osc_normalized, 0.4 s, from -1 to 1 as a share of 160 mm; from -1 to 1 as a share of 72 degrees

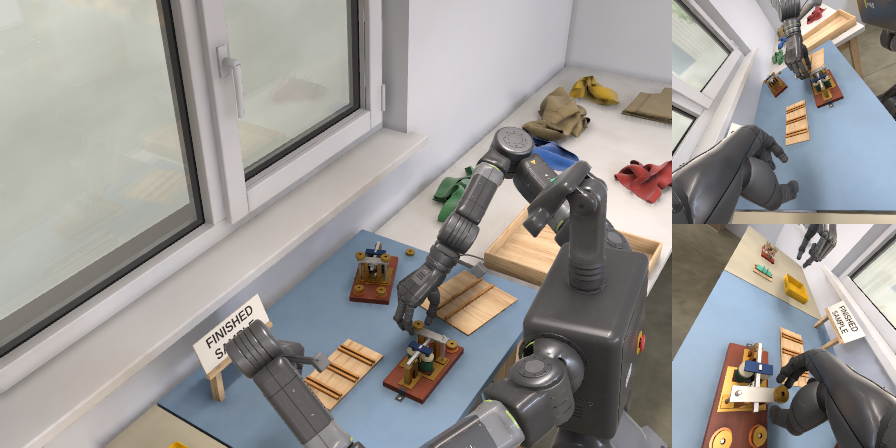R 361 8 99, 0 -1 -100, 53 85 -1, 32, tips 15 23 124, 24 70 126, 6 70 125, -10 41 65, -21 39 59. L 449 380 192, 0 -1 -100, -26 97 -1, 17, tips 15 -24 124, 15 -69 126, 7 -43 74, -10 -40 66, -21 -40 59. Base. Camera -118 1156 1167, 43 -72 -54, -87 -49 -4

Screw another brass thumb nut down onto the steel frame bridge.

[0.004, -0.003, 0.000, -0.002, -0.002, 0.461, 0.35, 0.000, 0.000, 0.000, 0.000, 0.000, 0.000, 0.000, 0.000, 0.000, 0.000, 0.000, 0.000, 0.000, 0.000, 0.000, -0.001, 0.002, 0.000, 0.000, 0.000, 0.000, 0.65, 0.000, 0.000, 0.000, 0.000, 0.000, 0.000, 0.000, 0.000, 0.000, 0.000, 0.000, 0.000, 0.000, 0.000, 0.000, 0.000, 0.000, 0.000]
